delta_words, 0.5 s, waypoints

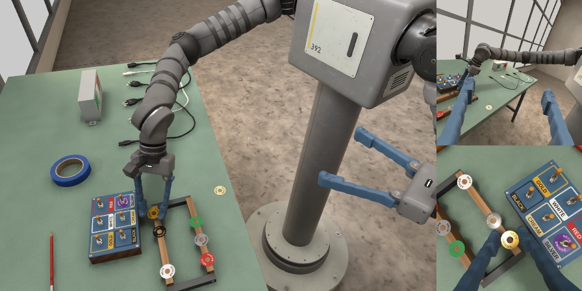R -171 685 478, -8 92 -38, -98 0 20, 33. L 236 427 423, -73 7 68, 67 -12 74, 124. Camera 736, 0 69 73, 100 0 0

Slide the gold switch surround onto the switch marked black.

R left 47 up 37 near 48 cw 19 close 3
